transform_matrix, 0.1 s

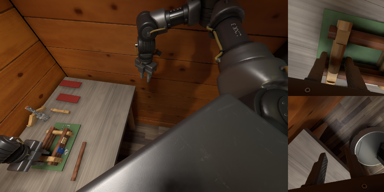R 509 -298 1007, 0 0 -100, -94 -34 0, 36. L 432 329 876, 1 0 -100, 80 -60 1, 36. Base. Camera 111 -38 1502, 49 -31 -82, -53 -85 0
right matrix: 0.336 -0.942 -0.002 0.509 -0.942 -0.336 0.002 -0.298 -0.003 0.001 -1.000 1.007; gripper: 0.036
left matrix: 0.603 0.798 0.010 0.432 0.798 -0.603 0.001 0.329 0.006 0.007 -1.000 0.876; gripper: 0.036
base: 0.000 0.000 0.000

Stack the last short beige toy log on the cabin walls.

left matrix: 0.602 0.798 0.010 0.432 0.798 -0.602 0.001 0.329 0.006 0.007 -1.000 0.887
